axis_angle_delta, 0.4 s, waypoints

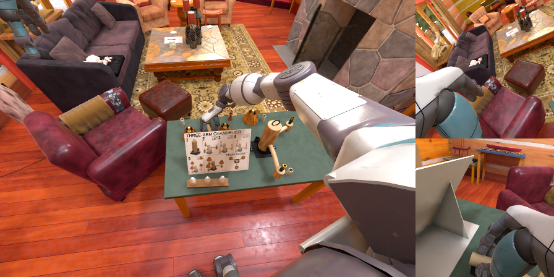R 675 -299 730, -40 10 -91, 24 97 0, 14, tips 22 40 152, 33 74 154, 10 76 154. L 689 166 1335, 0 0 -100, -100 0 0, 119, tips 22 14 152, 30 -130 154, 6 -130 154. Base. Camera 131 -31 1511, 54 -25 -81, -42 -91 0

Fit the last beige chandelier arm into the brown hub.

right position: -1.1 -2.3 6.4; rotation: 0.00 0.00 1.00 12.6; gripper: 0.1; thumb: 0.4 3.4 -1.4; index: -0.3 -1.8 -0.7; middle: -0.2 -1.8 -0.9
left position: -0.1 0.0 0.1
base: 0.0 0.0 0.0
